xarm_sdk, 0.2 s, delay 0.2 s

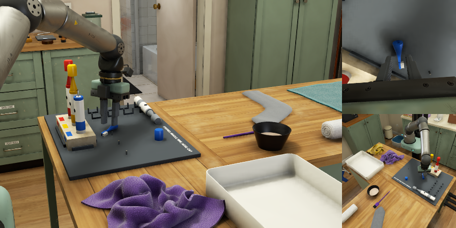R 449 461 48, -10 -9 -99, 65 -76 0, 27. Base. Camera 142 -773 524, 36 87 -34, 92 -38 0
arm.set_servo_cartesian([449.0, 460.9, 48.4, 179.8, 7.9, 40.6])
arm.set_gripper_position(211)
base.move(0.0, 0.0, 0.0)

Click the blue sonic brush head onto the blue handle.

arm.set_servo_cartesian([448.6, 461.0, 27.3, 179.8, 7.8, 40.6])
base.move(0.0, 0.1, 0.0)
